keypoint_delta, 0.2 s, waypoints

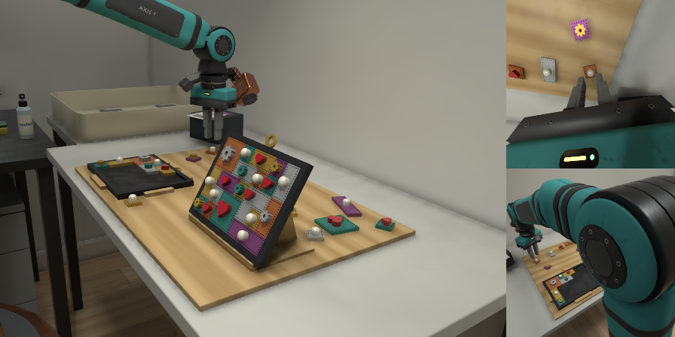R -94 294 1138, 0 100 0, -85 0 53, 20. Camera 354, 1 32 95, 100 -3 0

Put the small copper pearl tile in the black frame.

R500528500507500496493500504
